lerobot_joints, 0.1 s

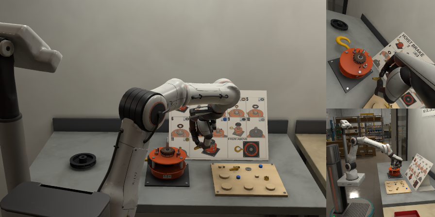R joints 23 17 88 18 70 -95, 662 -122 948, 2 -1 -100, 80 61 1, 0, tips 24 50 155, 26 81 157, 9 64 89, -14 61 79, -31 59 72. Torso joints 357. Base. Camera -734 -374 1648, 90 26 -36, 27 -96 0
{"j1.pos": 23.4, "j2.pos": 17.0, "j3.pos": 87.6, "j4.pos": 18.0, "j5.pos": 70.4, "j6.pos": -95.3, "grip.pos": 0, "thumb_x.pos": 24.2, "thumb_y.pos": 50.3, "thumb_z.pos": 154.7, "index_x.pos": 26.3, "index_y.pos": 80.6, "index_z.pos": 157.0, "middle_x.pos": 9.5, "middle_y.pos": 63.5, "middle_z.pos": 88.7, "ring_x.pos": -14.1, "ring_y.pos": 61.1, "ring_z.pos": 79.3, "little_x.pos": -31.1, "little_y.pos": 59.1, "little_z.pos": 72.2, "t1.pos": 357.3, "forward.pos": 0.0, "left.pos": 0.0, "turn_left.pos": 0.0}

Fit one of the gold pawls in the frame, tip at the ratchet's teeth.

{"j1.pos": 19.5, "j2.pos": 13.6, "j3.pos": 90.6, "j4.pos": 17.6, "j5.pos": 72.0, "j6.pos": -95.6, "grip.pos": 0, "thumb_x.pos": 25.4, "thumb_y.pos": 59.0, "thumb_z.pos": 150.8, "index_x.pos": 27.7, "index_y.pos": 71.8, "index_z.pos": 152.6, "middle_x.pos": 9.4, "middle_y.pos": 63.6, "middle_z.pos": 88.6, "ring_x.pos": -14.3, "ring_y.pos": 61.5, "ring_z.pos": 79.0, "little_x.pos": -30.5, "little_y.pos": 59.1, "little_z.pos": 72.3, "t1.pos": 357.3, "forward.pos": -0.1, "left.pos": 0.1, "turn_left.pos": 0.0}
